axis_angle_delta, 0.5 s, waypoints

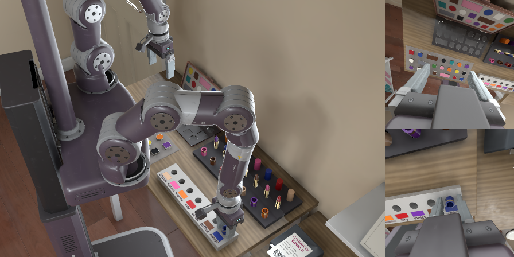R 318 -292 40, -1 0 -100, 27 -96 0, 34. L 294 275 254, 1 0 -100, 35 -94 0, 94. Base. Camera -28 -1000 1260, 23 67 -71, 94 -33 -1

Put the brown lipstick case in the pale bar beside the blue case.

right position: 1.2 5.4 4.6
left position: 0.0 0.0 0.0
base: 0.0 0.0 0.0
